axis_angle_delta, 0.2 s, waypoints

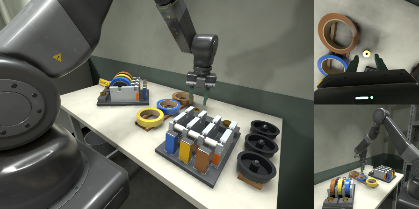R 591 -135 53, 0 0 -100, 29 -96 0, 48. Base. Camera 21 -290 331, 75 47 -46, 54 -84 1

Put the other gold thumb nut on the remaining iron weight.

position: -0.2 0.0 -2.7; rotation: 0.29 -0.12 0.95 1.7
